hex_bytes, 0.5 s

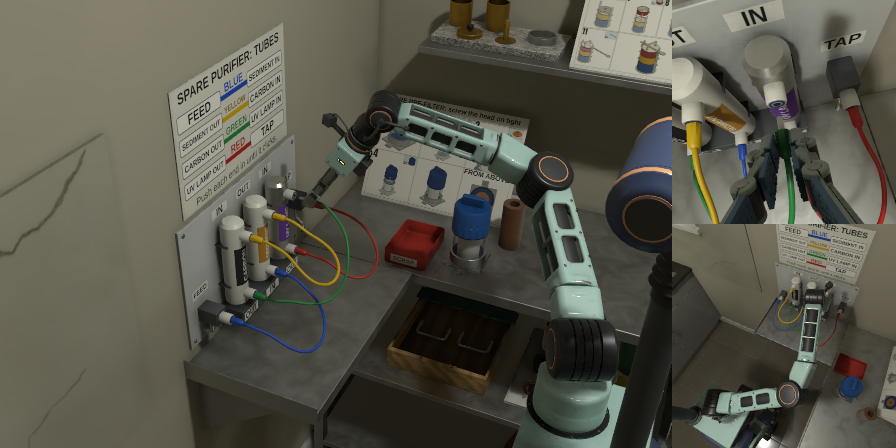R -45 919 1537, -51 83 22, 40 0 92, 14. Base. Camera 1189, 0 54 84, 100 0 0

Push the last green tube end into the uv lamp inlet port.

87380583180981B806F2E800800800
